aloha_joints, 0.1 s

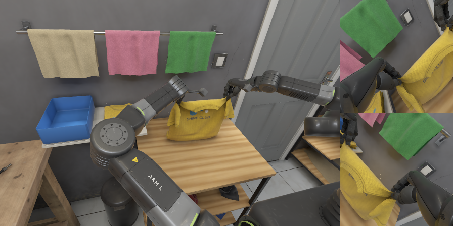R joints 124 38 -106 90 76 -45 44, 642 -126 302, 32 11 -94, 88 32 34, 0, tips 16 39 125, 23 52 126, 5 49 126, -13 47 122, -28 49 110. L joints 123 39 -105 90 76 -45 43, 641 129 298, 32 -12 -94, -89 32 -34, 0, tips 16 -39 126, 22 -53 127, 4 -53 127, -13 -47 122, -28 -49 109. Torso joints 233. Base. Camera -32 375 731, 78 -24 -58, -25 -97 6
[2.146, 0.682, -1.837, 1.576, 1.329, -0.784, 0.752, 0.00, 0.016, -0.039, 0.126, 0.022, -0.053, 0.127, 0.004, -0.053, 0.127, -0.013, -0.047, 0.122, -0.028, -0.049, 0.109, 2.163, 0.667, -1.854, 1.570, 1.329, -0.779, 0.766, 0.00, 0.016, 0.039, 0.125, 0.023, 0.052, 0.126, 0.005, 0.049, 0.126, -0.013, 0.047, 0.122, -0.028, 0.049, 0.110, 0.233, 0.000, 0.000, 0.000]

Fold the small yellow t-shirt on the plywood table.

[2.144, 0.706, -1.851, 1.649, 1.310, -0.814, 0.796, 0.00, 0.019, -0.074, 0.109, 0.019, -0.033, 0.118, 0.005, -0.042, 0.121, -0.013, -0.047, 0.122, -0.028, -0.050, 0.109, 2.157, 0.694, -1.864, 1.641, 1.308, -0.805, 0.807, 0.00, 0.019, 0.071, 0.109, 0.019, 0.032, 0.117, 0.005, 0.040, 0.120, -0.013, 0.047, 0.122, -0.028, 0.049, 0.110, 0.234, 0.000, 0.000, 0.000]
